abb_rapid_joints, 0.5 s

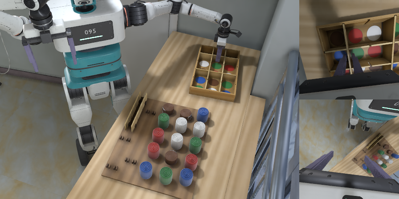R joints 149 34 -110 95 -41 102 -122, 361 -161 1247, 0 0 -100, 1 100 0, 128. L joints 114 129 -113 74 -103 82 5, 57 738 817, 0 0 -100, 84 -55 0, 22. Torso joints 378. Base. Camera 1249 -84 1935, -65 21 -73, 31 95 0
T_ROB_R: MoveAbsJ [149.3,33.9,-110.3,95.2,-41.5,101.8,-121.7], vmax, fine, tool0;
T_ROB_R: g_MoveTo 128.0;
T_ROB_L: MoveAbsJ [114.1,129.1,-113.2,73.5,-103.3,82.0,5.1], vmax, fine, tool0;
T_ROB_L: g_MoveTo 22.1;
Set_torso [378.4];
Set_base [0.0,0.0,0.0];

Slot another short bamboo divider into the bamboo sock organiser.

T_ROB_R: MoveAbsJ [149.2,33.9,-110.4,95.1,-41.5,101.8,-121.7], vmax, fine, tool0;
T_ROB_L: MoveAbsJ [109.2,129.3,-102.1,79.8,-102.4,90.7,7.0], vmax, fine, tool0;
